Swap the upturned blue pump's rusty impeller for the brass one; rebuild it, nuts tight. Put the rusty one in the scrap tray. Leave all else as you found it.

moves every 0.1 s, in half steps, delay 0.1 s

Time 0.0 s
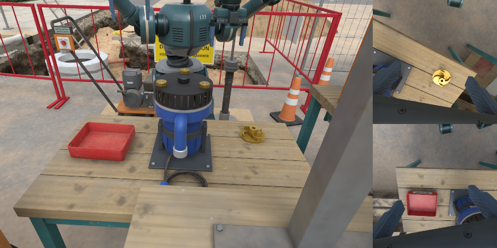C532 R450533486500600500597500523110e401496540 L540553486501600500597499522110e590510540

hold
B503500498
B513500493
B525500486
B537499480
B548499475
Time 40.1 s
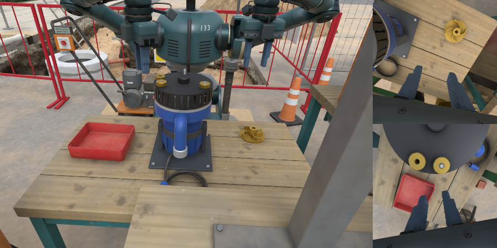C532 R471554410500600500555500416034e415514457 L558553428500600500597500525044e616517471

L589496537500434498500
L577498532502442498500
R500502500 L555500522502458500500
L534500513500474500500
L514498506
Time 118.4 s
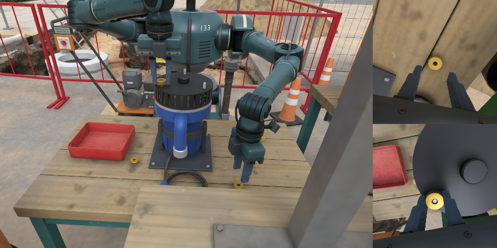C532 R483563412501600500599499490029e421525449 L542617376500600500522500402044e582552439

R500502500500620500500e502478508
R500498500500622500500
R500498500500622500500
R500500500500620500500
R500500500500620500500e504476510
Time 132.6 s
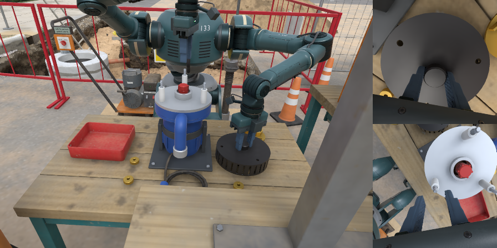C532 R501554439500600499472499404035e429513453 L552619410500600500588500547035e610546454

L500508500
hold
hold
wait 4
R500510498 L500506500500500500517
R500524498 L500504500
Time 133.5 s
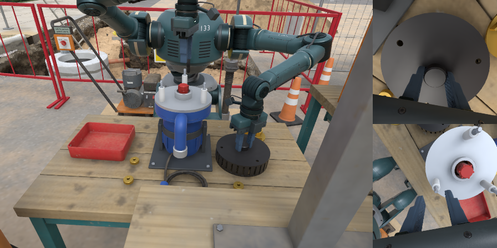C532 R501554438500600500472500404035e428514452 L552619410500600500588500547035e610546453

R498546498
R496562498
R496560498
R498546500 L502498500
R500530500 L502490500
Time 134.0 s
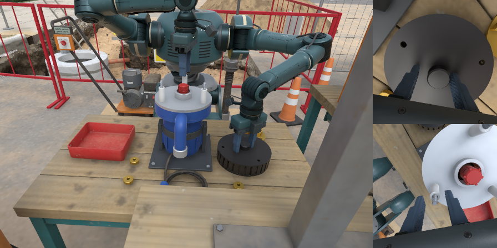C532 R500567438500600500471500404035e426520450 L552620410500600500588500547052e610546454

R500520500500500500465 L500476500e500484502
R500510500 L498458500e504476506
R500504500 L500444500e502472506
R500502500 L500452500
L500468500
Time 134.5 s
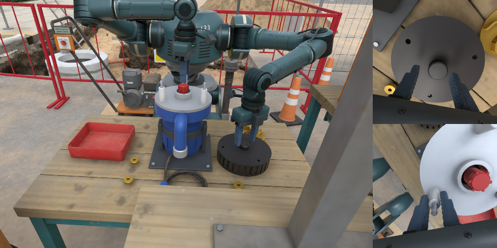C532 R500571438500600500471500404017e426521449 L552610410500600500588500547052e610541455

L500484500
hold
hold
R500500500
R500490500
R500478500
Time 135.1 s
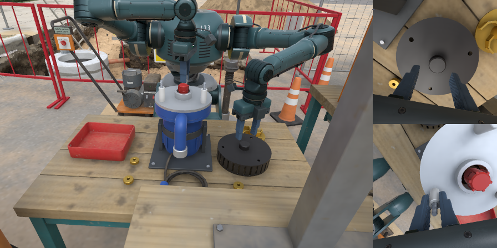C532 R500571438500600500471500404016e426521449 L552607410500600500588500547052e611540455

R500458500
R500442500
R500432498
R500428500e510464516
R500444500
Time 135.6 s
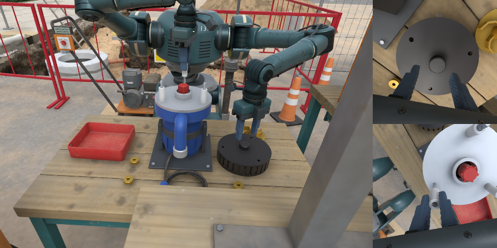C532 R500557438500600501472501404016e428514452 L552607410500600500588500547052e611540455

R500462500
R500482498
hold
R500500500
hold
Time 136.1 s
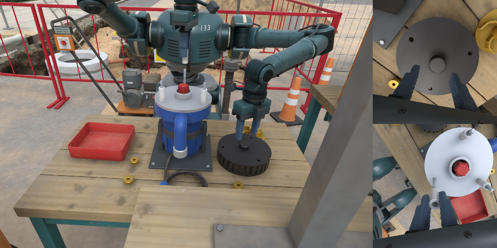C532 R500550438500600500472500404016e428512453 L552607410500600500588500547052e611540455

hold
hold
hold
R500502502
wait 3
R486496504500498500500 L500484500500496500483
R466494509500492500500 L498464500500492500500
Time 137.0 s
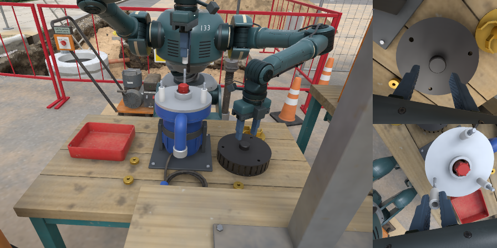C532 R499550438500600500472500404016e427512454 L552606410500600500588500548047e611539455

R435496518500484500500 L494434500500484500500
R413500524500480500500 L488408500500476500500
R417510524500480500500 L476390499500472500500
R433520520502482500500 L466384499502470500500
R456530513502486502500 L456388499502470500500e458442491
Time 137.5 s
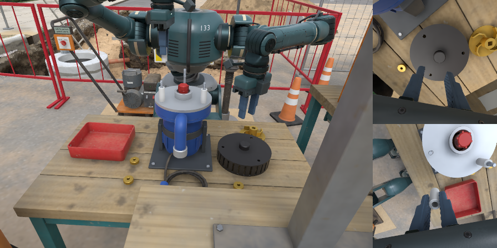C532 R480552444501600500488500401016e409518459 L547581410500600500575500566035e607529455

R468542509502486502500 L444394498500470500500e448442489
R464566511500482500500 L428402500500468500500e434444484
R456588513500478498500 L414416500500468500500e422448482
R452598513500476500500 L406440499500470500500e416458482
R456598513500476500500e451554523 L406460499500472500500e416470482
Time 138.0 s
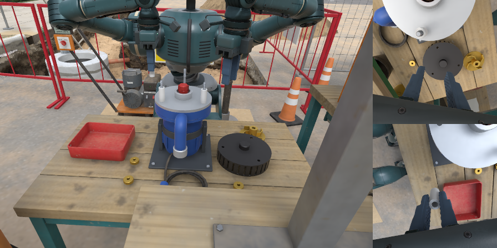C532 R469571447500600500506500400016e397530462 L527557410500600500553500585035e588515451

R468578509500480500500 L426480500500478500500e434482486
R478554505500486500500 L452492501500488502500e458490493
R486554506500486500500 L480498499e482496497
R488568504500484500500 L496500498500498500500e496500498
R492592502500480500500
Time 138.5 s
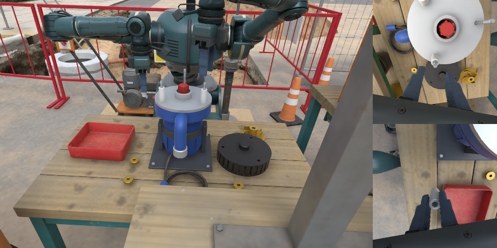C532 R463590448500600500522500402016e390540466 L515554410500600500543500590035e578512449

R496612502500474500500 L500502500
R498620502500472500500
R498616502500474500500
R500594502498478500500e504542496
R500566500498484500500e504522496
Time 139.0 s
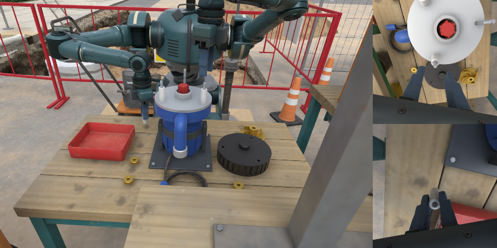C532 R462617449500600501542501409016e389553465 L515554410500600500543500590035e578512449

R500542500e502516498
R500526500
R500510500
hold
hold
R500504500500500500519 L500512500
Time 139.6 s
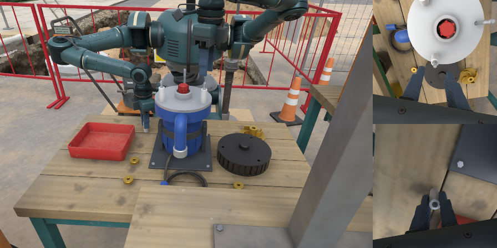C532 R462625449500600500547500412016e390557464 L515554410500600500543500590035e578512449

R500502500 L500526500
L500548500
L500562500
L500558500
R500498498 L500544500
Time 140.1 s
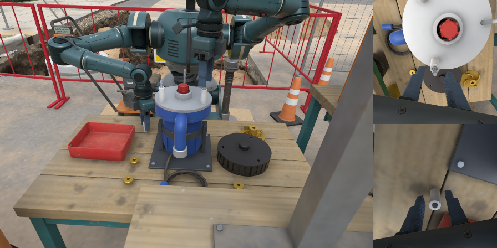C532 R462625449500600500547500412035e390557464 L515564410500600500543500590035e580516447

R500488500 L498532502
R500474500 L500520500500500500465
R500454500 L500512500
R500440500
R500448500
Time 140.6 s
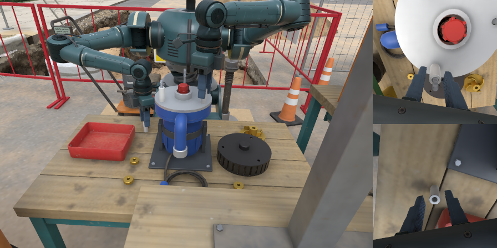C532 R462620449500600499547500412035e390555464 L515572410500600500543500590025e581520446

R500466500
R500482500 L500500500
hold
hold
L500498500
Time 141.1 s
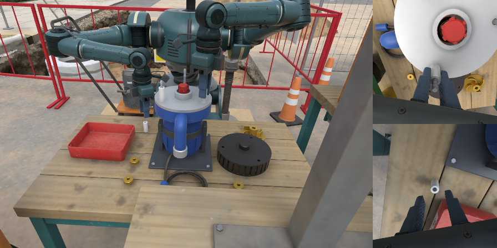C532 R462611449500600500547500412035e389551465 L515572410500600500543500590016e581520446

L500488500
L500476500
L500460500e494478510
L500446500
L500432500
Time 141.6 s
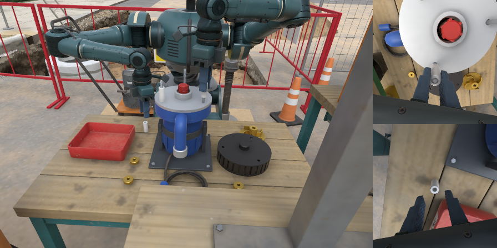C532 R462612449500600500547500412035e389551465 L515563410500600500543500590016e580516448

L500428500
L500442500
L500462500
L500482500
L500494500
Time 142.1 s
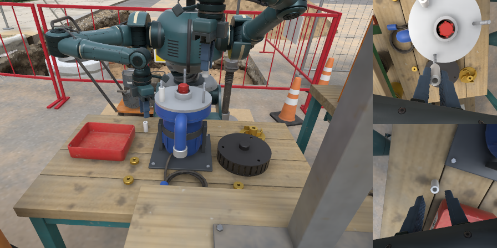C532 R462612449500600500547500412035e389551465 L515550410500600500543500590016e577511450

hold
hold
R500484498 L510498510500490500500
R500462498500502500500 L523496525500478500500
R500430500500504500500e500462504 L545496549500458500500
R502404500502504500500e500450504 L562500568500442500500
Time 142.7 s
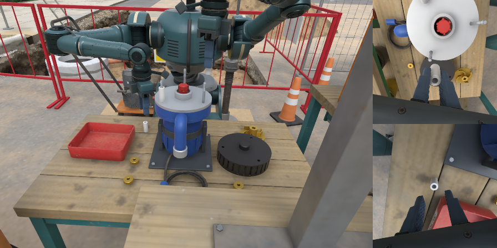C532 R462606449500600500546500411035e389549465 L519550414500600500532500595016e580511451

R504394494500504500500e506448502 L564508570502438500500
R506404490500504500500e510456498 L552518558502444500500
R506428488e510466496 L535526539502456500500
R506448488502502500500 L523534527502464500500
R511440478 L523556527502456500500e531506519
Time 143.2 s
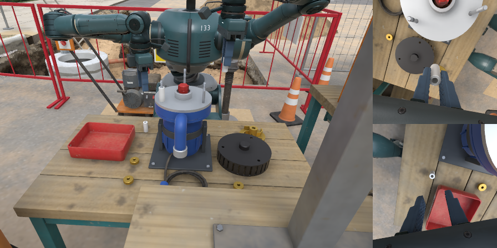C532 R463581446500600500543500410035e391536465 L533555429500600500480500598016e600509462

R517420468500504500500 L529580531500440500500e537510523
R525404459 L533600535500428500500e539518519
R532402447500504500500e553438482 L529610533502422500500e534524511
R542424425500506500500e565438478 L519616523502420500500e518524499
R553450405498506502500e579458464 L512622514500418500500e502524484
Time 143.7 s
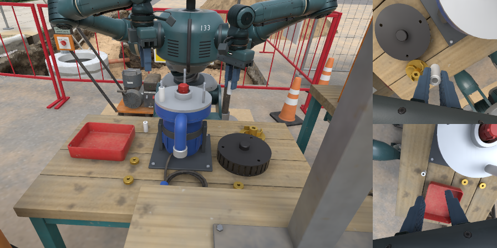C532 R471558434501600501540500408035e404522460 L540582437500600500424500566016e608514465

R557476398498506502500e585480456 L506624506500418500500e491524474
R553492405 L502622502500420500500e487540462
R538500429498504500500 L498618500500422500500e489558456
R525500455 L498612500500424500500e495574458
R513502478 L500590502500438500500e497564470
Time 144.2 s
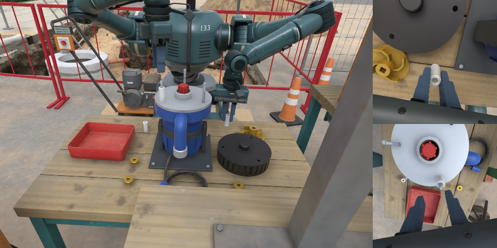C532 R483553413500600500536500407035e422519451 L541615438500600500400500498016e606527455

L500566502500456500500e501552480
L500540500500478500500e500540488
L500524500500492500500e502530494
L500512498
hold
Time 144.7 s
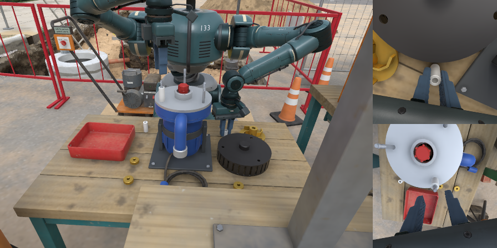C532 R483554412500600500536500407035e423520451 L541626438500600500403500477016e606536452

hold
R500500498
R500502498 L500502500500500500519
R500512500 L500500500
R500524500
R500546500
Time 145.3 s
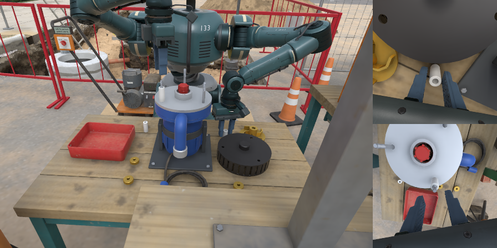C532 R483555412500600500536500407035e422521451 L541626438500600500403500477035e606537452

R500562500
R500558500
R500546500 L500496500
R500532500 L500488500
R500520500500500500465 L500474500
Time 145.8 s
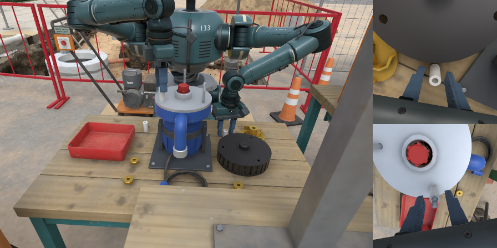C532 R483569412500600500536500407035e420527449 L541625438500600500403500477035e606536452

R500510500 L500454500
R500504500 L502440500
R500502500 L502448500
L500466500
L500484500
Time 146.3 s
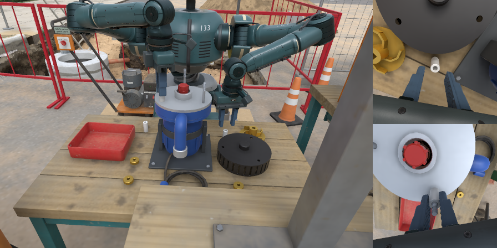C532 R483571411500600500536500407016e419528449 L541613438500600500403500477035e608531456

hold
L500500500
R500500500
R500490500
R500476500
R502458500
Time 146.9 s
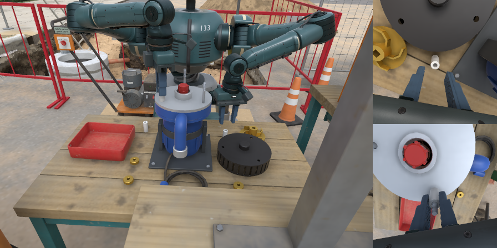C532 R483570411500600500536500407015e420527449 L541612438500600500403500477035e609531456

R500444500
R500432500
R500428500e518462511
R500442500e516460514
R500462500e512464514
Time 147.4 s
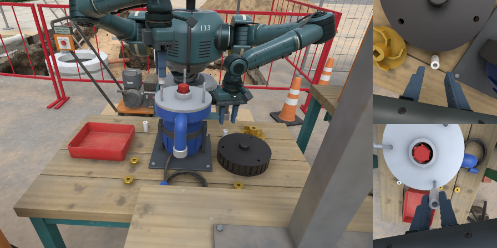C532 R483553412500600500537500407015e423518451 L541612438500600500403500477035e609531456

R500482500e506480508
Re502492504
hold
hold
hold
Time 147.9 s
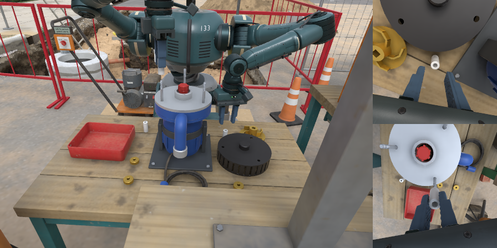C532 R483550412500600500537500407015e424515453 L541612438500600500403500477035e609531456

hold
R486498490500506500500 L500484498500512500537
R469500477500512500500 L500464498500526500500
R447514460500520500500 L500434498500546500500e509472518
R433536450500528500500 L500406500498566500500e511464526
R431570450500534500500 L500386500498578500500e511462528
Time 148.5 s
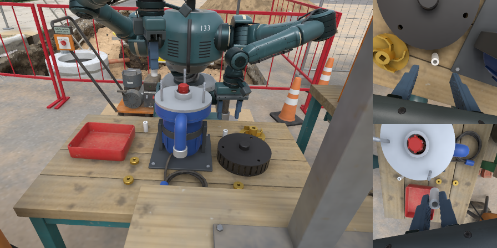C532 R477551407500600500528500404015e422516453 L541604438500600500400500496059e610528458

R439596454500536500500 L500380500500584500500e505468524
R443610458500538500500 L496376496500588500500e497468518
R445610460498536500500 L492380496500588500500e490470510
R449610463498536500500 L488394494500576500500e482472501
R453614465500536502500 L484414494500564500500
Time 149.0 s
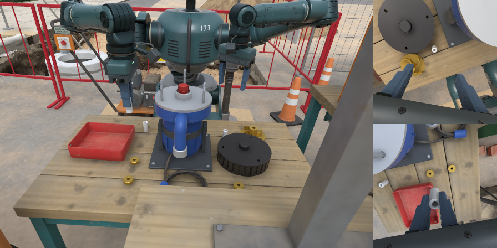C532 R459578394501600500492500400015e412531451 L540569438499600499431500572072e610517464

R459618469500536502500 L484438492500548500500
R465620473498536500500 L478458489500540498500
R469622479498536500500 L453474479500550500500
R475618481498534500500 L423486464500566500500
R484596488500528500500 L401492453500576500500
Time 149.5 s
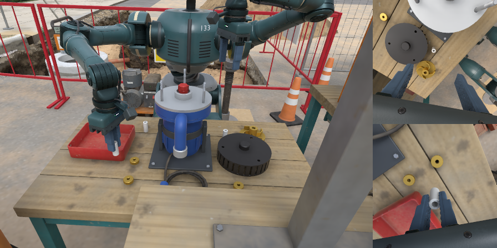C532 R449611386500600500459500409015e411546449 L531556434499600500474500596072e598514457

R494572496500520500500 L391494451498582500500e394500445
R500544500498510500500 L395496453498582500500e393502457
R502526502 L405498457498574502500e401508465
L429498466498556502500
R500508500 L457500477498534500500
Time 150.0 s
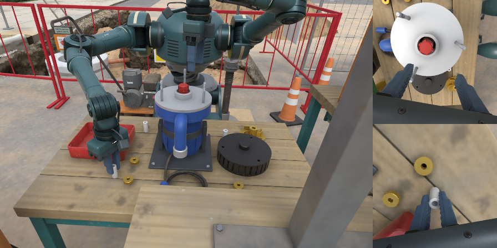C532 R448625385500600500447500415015e411552448 L504554422500600501543500590072e572515446

L480500487500516500500
hold
hold
R500508500500500500500
hold
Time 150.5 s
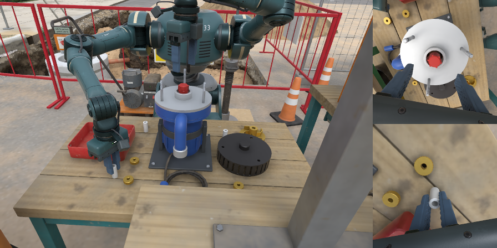C532 R448625385500600500447500415015e412552448 L500554420500600500553500585072e569516445

hold
hold
L500500496
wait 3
R500506500500500500519 L498516500
L498534500
